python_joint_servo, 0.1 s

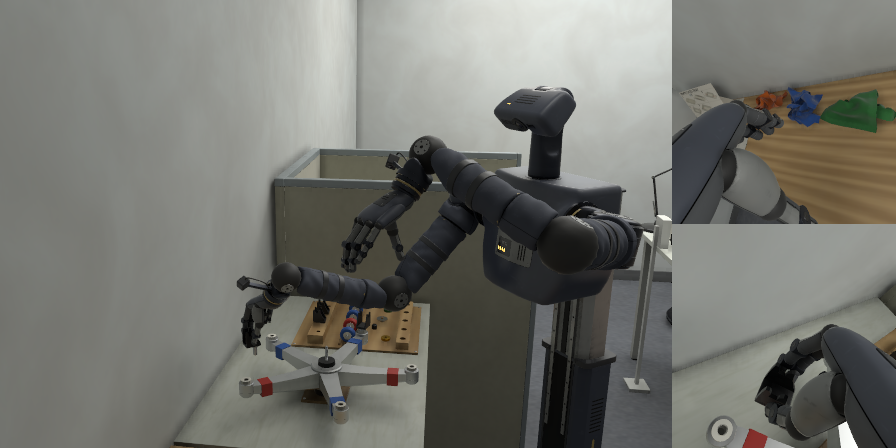R joints 37 7 0 73 -30 -94 83, 643 -380 942, 22 1 -98, 3 -100 0, 25, tips 14 26 124, 23 66 125, 6 66 125, -10 43 56, -22 42 51. L joints 103 32 -73 103 71 -98 66, 546 95 1280, 0 0 -100, -100 0 0, 96, tips 15 12 123, 21 -106 124, 4 -106 125, -13 -107 122, -28 -104 102. Torso joints 791. Base. Camera 1134 1150 1672, -42 -87 -26, -90 43 0
right.servo_j([0.649, 0.122, -0.004, 1.267, -0.524, -1.635, 1.448])
right.gripper.move(0.025)
right.move_thumb(0.014, 0.026, 0.124)
right.move_index(0.023, 0.066, 0.125)
right.move_middle(0.006, 0.066, 0.125)
right.move_ring(-0.010, 0.043, 0.056)
right.move_little(-0.022, 0.042, 0.051)
left.servo_j([1.796, 0.563, -1.272, 1.799, 1.238, -1.709, 1.159])
left.gripper.move(0.096)
left.move_thumb(0.015, 0.012, 0.123)
left.move_index(0.021, -0.106, 0.124)
left.move_middle(0.004, -0.106, 0.125)
left.move_ring(-0.013, -0.107, 0.122)
left.move_little(-0.028, -0.104, 0.102)
torso.move(0.791)
base.move(0.000, 0.000, 0.000)

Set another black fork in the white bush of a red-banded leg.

right.servo_j([0.735, 0.065, -0.035, 1.083, -0.561, -1.569, 1.537])
right.gripper.move(0.010)
right.move_thumb(0.018, 0.060, 0.110)
right.move_index(0.021, 0.048, 0.119)
right.move_middle(0.005, 0.048, 0.118)
left.servo_j([1.797, 0.562, -1.272, 1.799, 1.239, -1.710, 1.160])
